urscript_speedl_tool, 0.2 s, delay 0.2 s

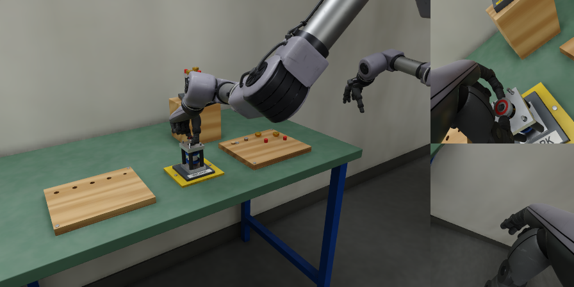R 570 420 1344, 20 97 10, -17 -7 98, 96, tips 15 -12 123, 26 105 124, 5 106 125, -16 106 122, -40 102 103. L -88 405 960, 1 100 0, 52 -1 -85, 14, tips 15 -26 108, 22 -65 110, 5 -45 62, -12 -43 56, -28 -40 51. Base. Camera 1365, -1 40 92, 100 3 0

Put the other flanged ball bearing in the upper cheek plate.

speedl(in_tool([0.000, 0.000, 0.000, 0.00, 0.00, 0.00]), a=5) # right
rq_move(0) # right
set_thumb([0.000, 0.000, 0.000]) # right
set_index([0.000, 0.000, 0.000]) # right
set_middle([0.000, 0.000, 0.000]) # right
set_ring([0.000, 0.000, 0.000]) # right
set_little([0.000, 0.000, 0.000]) # right
speedl(in_tool([-0.003, -0.006, 0.022, 0.00, 0.00, 0.00]), a=5) # left
rq_move(255) # left
set_thumb([0.000, 0.000, 0.000]) # left
set_index([0.000, 0.000, 0.000]) # left
set_middle([0.000, 0.000, 0.000]) # left
set_ring([0.000, 0.000, 0.000]) # left
set_little([0.000, 0.000, 0.000]) # left
set_base([0.000, 0.000, 0.00])
